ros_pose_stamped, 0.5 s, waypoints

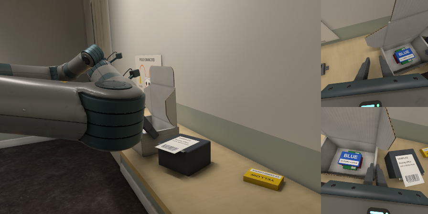R 667 -85 74, 59 4 -81, 7 -100 0, 9. L 686 181 128, 56 -11 -82, -15 -99 3, 36. Base. Camera 370 -808 336, 40 89 -21, 91 -42 -4
right_pose: {position: {x: 0.6668, y: -0.0848, z: 0.0738}, orientation: {x: -0.950, y: -0.032, z: -0.311, w: 0.010}}
right_gripper: {position: 0.0093}
left_pose: {position: {x: 0.6865, y: 0.1807, z: 0.1285}, orientation: {x: 0.952, y: -0.065, z: 0.298, w: 0.036}}
left_gripper: {position: 0.0355}
base: {forward: 0.0000, left: 0.0000, turn_left: 0.000}

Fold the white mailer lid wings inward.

right_pose: {position: {x: 0.6678, y: -0.0849, z: 0.0661}, orientation: {x: -0.950, y: -0.032, z: -0.311, w: 0.010}}
right_gripper: {position: 0.0000}
left_pose: {position: {x: 0.7776, y: 0.2323, z: 0.1447}, orientation: {x: 0.934, y: -0.190, z: 0.287, w: 0.098}}
base: {forward: 0.0000, left: -0.0001, turn_left: 0.000}
